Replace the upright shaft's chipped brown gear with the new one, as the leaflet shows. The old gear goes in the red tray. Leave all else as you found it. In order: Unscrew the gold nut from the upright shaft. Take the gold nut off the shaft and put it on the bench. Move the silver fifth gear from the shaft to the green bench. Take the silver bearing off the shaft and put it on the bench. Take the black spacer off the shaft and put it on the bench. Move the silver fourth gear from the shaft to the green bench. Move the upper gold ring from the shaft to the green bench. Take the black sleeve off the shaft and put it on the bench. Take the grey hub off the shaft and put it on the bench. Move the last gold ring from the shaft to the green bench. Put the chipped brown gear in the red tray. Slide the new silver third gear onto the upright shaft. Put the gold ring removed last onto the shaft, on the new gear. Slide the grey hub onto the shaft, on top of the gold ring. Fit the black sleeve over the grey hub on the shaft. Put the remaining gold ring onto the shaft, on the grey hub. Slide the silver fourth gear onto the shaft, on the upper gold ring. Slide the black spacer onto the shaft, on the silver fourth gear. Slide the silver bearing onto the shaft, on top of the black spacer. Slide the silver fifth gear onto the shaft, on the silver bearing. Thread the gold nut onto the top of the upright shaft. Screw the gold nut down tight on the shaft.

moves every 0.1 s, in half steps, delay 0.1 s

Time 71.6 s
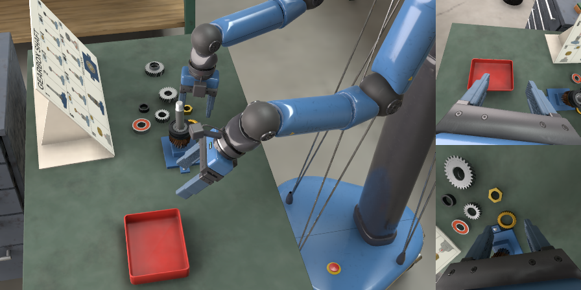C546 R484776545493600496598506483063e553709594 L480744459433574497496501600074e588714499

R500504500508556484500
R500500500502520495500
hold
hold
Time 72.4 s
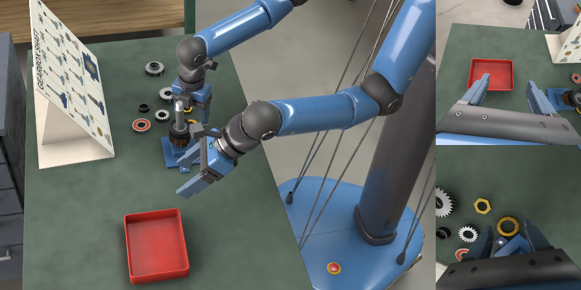C546 R482785544500600500591500459063e545703588 L480744459433574497496501600074e588714499

R497514499
hold
hold
R503500501500500500474
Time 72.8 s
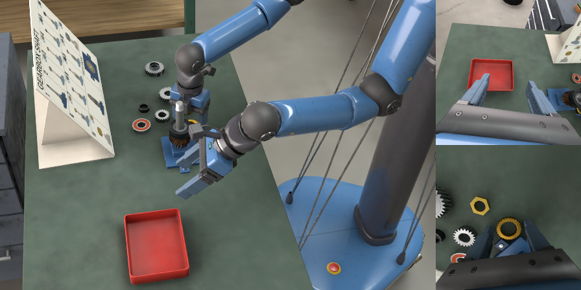C546 R482787544500600500591500459063e544703588 L480744459433574497496500600074e588714499

hold
hold
hold
hold
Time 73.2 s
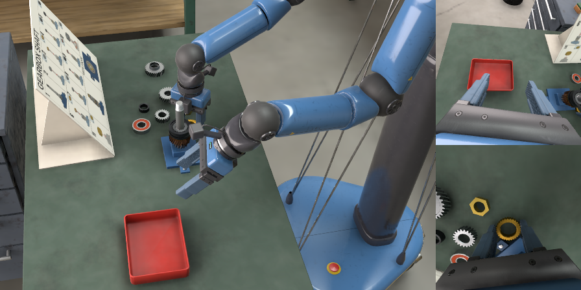C546 R482788544500600500591500459047e544703588 L480744459433574497496500600074e588714499

hold
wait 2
R500478500
R503454503
R516446513
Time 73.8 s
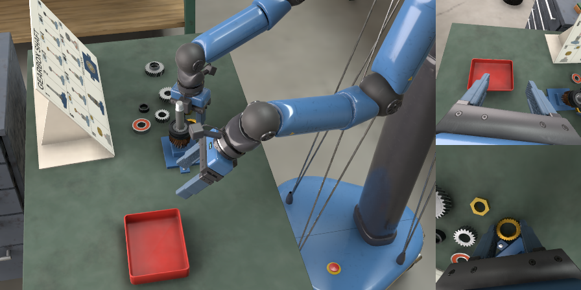C546 R482784544500600500591500459047e546704589 L480744459433574497496500600074e588714499

R532452524
R544486532
R547522534
R534540525
